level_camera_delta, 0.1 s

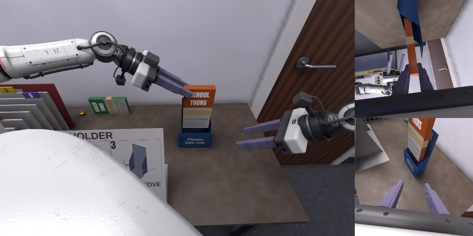R 219 415 323, -54 74 40, 59 0 81, 60. L 33 298 419, 86 52 0, 1 0 100, 22. Base. Head 40 45. Camera 1342, 0 71 71, 100 0 0

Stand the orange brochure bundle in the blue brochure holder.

R500500500500500500500 L500528506501500500479 B500500500
